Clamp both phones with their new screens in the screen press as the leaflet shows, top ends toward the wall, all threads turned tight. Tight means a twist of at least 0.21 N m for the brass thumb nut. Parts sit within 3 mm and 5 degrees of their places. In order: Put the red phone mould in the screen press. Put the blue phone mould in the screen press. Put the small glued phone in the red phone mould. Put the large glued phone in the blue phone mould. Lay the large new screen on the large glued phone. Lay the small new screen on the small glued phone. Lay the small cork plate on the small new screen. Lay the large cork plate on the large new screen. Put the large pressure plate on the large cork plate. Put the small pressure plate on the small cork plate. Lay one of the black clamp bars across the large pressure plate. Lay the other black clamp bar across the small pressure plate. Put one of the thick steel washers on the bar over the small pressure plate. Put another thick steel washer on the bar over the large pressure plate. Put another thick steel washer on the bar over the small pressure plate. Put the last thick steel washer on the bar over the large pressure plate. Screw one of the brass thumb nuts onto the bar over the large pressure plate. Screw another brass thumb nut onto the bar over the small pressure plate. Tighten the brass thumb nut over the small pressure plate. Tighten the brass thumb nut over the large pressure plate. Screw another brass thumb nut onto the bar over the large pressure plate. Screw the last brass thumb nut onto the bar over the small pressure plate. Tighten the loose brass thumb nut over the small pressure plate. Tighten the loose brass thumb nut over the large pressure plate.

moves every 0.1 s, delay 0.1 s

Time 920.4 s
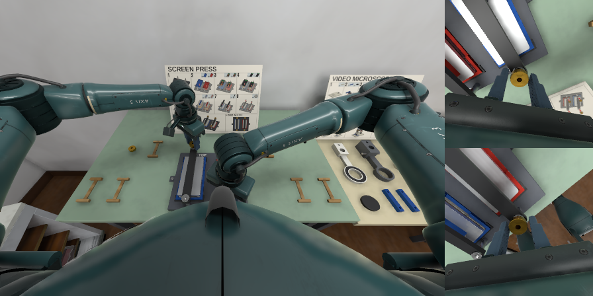C550 R501611294500600501591501458036e573542310 L469610345500600501422499563036e406540306 E500550

R500500500500445500500 L500500500500445500500
R500500500500445500500e498491502 L500500500500444500500
R500500500500444500500 L500500500500444500500
R500500500500444500500 L500500500500445500500e500498500
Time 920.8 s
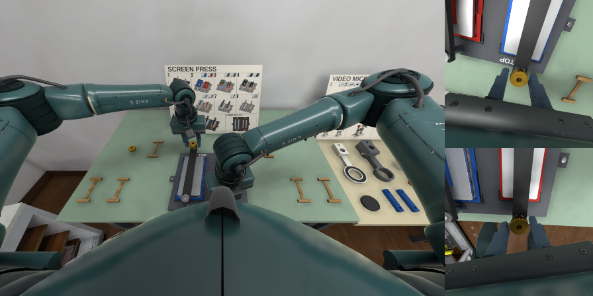C550 R501611294500600500593500537036e572539311 L469610345500600501401500487036e406541306 E500550

R500500500500445500500 L500500500500445500500
R500500500500445500500 L500500500501445500500
R500500500500445500500 L500500500501444500500
R500500500500445500500e498493500 L500500500500444499500
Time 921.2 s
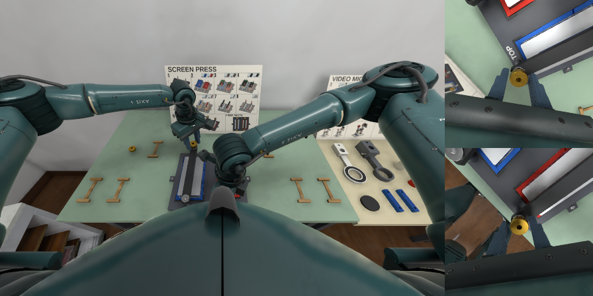C550 R501611294500600501535500593036e571536311 L469611345500600501442500419036e406541306 E500550

R500500500500445500500 L500500500500445499500e501498501
R500500500500444500500 L500500500500445500500
R500500500500445501500 L500499500500445500500
R500500500500445500500e498494500 L500500500500445500500
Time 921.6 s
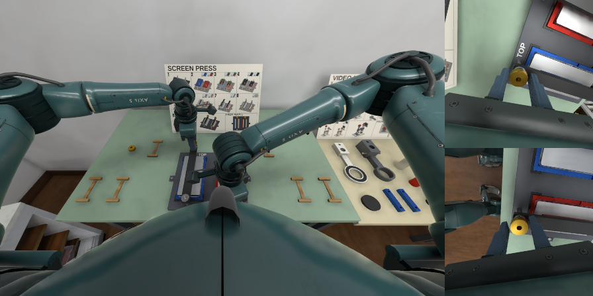C550 R501610294500600501456499590036e570533311 L469610345500600501521501402036e406540306 E500550

R500500501500445500500 L500500500500445500500
R500500500500444500500 L500500500500444500500
R501500500500445500500 L500501500500445500500
R500500500500445500500e498493500 L500500500500445500500
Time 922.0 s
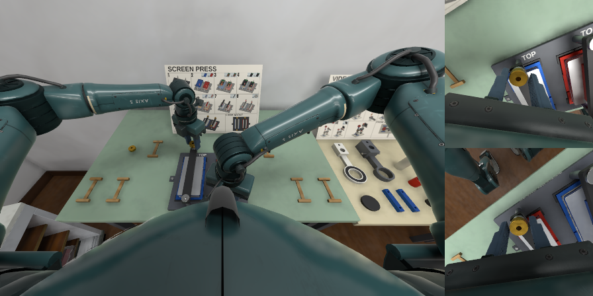C550 R501611294499600501404499528036e570531311 L469610345500600500586500449036e406541306 E500550

R500500500500445500500 L500500500500445500500
R500500500500445500500 L500500500500445500500
R500500500500448500500 L500500500500448500500
R500500500500468500500 L500500500500468500500
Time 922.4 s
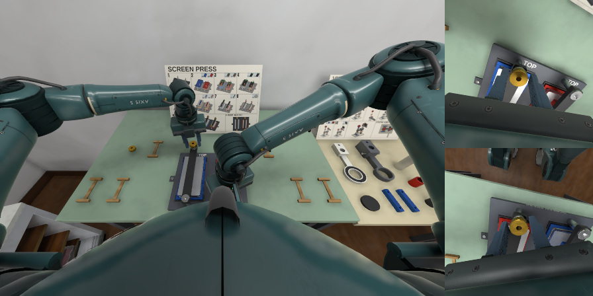C550 R501611294499600500414500449036e569529311 L469610345500600501596500528036e406542306 E500550

R500500500500489500500 L500500500500489500500
hold
hold
R500500500501477500500 L500500500500477500500
